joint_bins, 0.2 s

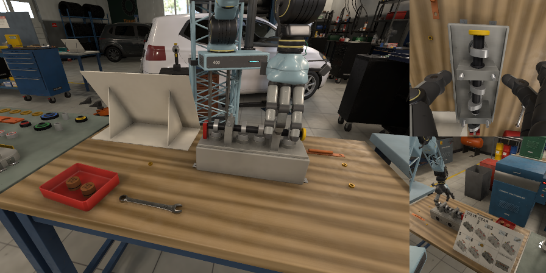R joints 6 38 7 101 -7 41 28, 740 -10 172, 1 -1 -100, 91 -41 1, 91, tips 0 -59 177, 30 106 171, 0 55 178, -30 106 170. Torso joints 578. Base. Camera 1221 -312 394, -87 16 -47, 18 98 0

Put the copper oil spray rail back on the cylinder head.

128 126 128 128 128 130 128 169 128 127 127 128 136 122 128 128 128 128 134 123 128 128 128 128
